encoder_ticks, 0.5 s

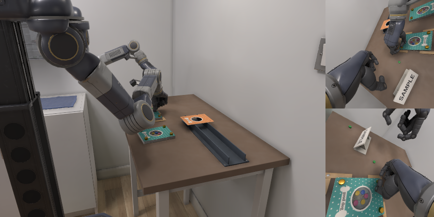R joints -15 41 -51 73 30 -63 2, 423 200 10, 1 1 -100, 46 89 2, 4, tips 17 34 101, 18 62 107, 6 44 74, -10 40 66, -21 39 60. L joints 85 54 -72 98 80 -82 -41, 429 337 104, 1 0 -100, -71 71 -1, 25, tips 17 -19 106, 16 -74 108, 6 -43 74, -10 -40 66, -22 -39 59. Torso joints 607. Base. Camera 166 -839 416, 25 90 -34, 96 -27 -1
1877,2517,1468,2882,2392,1336,2067,4,17,34,101,18,62,107,6,44,74,-10,40,66,-21,39,60,3016,2667,1232,3167,2960,1119,1579,25,17,-19,106,16,-74,108,6,-43,74,-10,-40,66,-22,-39,59,607,0,0,2048

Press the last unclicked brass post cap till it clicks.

1879,2522,1472,2906,2392,1304,2076,12,18,26,113,18,62,107,6,44,74,-10,40,67,-21,39,59,3016,2669,1234,3170,2961,1117,1582,25,16,-19,107,16,-74,107,6,-43,74,-10,-40,66,-21,-39,59,605,0,0,2048
